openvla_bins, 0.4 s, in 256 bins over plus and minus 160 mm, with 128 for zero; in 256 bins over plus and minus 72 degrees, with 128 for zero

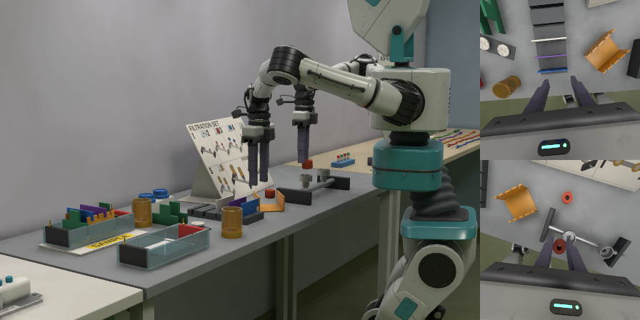R 216 -4 2320, -1 99 14, 35 -13 93, 31. L 56 59 2040, 0 99 16, 49 -14 86, 56. Base. Camera 1281, 0 -99 -15

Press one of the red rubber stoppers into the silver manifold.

136 126 144 128 132 129 43 128 128 128 128 128 128 111 128 128 128
